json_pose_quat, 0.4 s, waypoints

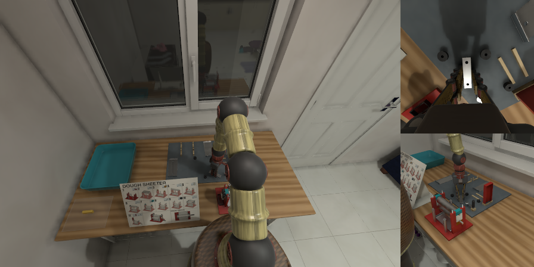R 510 -207 30, 0 1 -100, 56 -83 0, 21. Base. Camera 50 152 1089, 60 -31 -74, -46 -89 0
{"arm": {"position": [0.510, -0.207, 0.030], "rotation": [0.003, -0.957, -0.291, -0.001], "gripper": 0.021}, "base": [0.000, 0.000, 0.000]}

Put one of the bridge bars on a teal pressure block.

{"arm": {"position": [0.424, -0.250, 0.154], "rotation": [0.000, -0.991, -0.131, 0.000], "gripper": 0.000}}
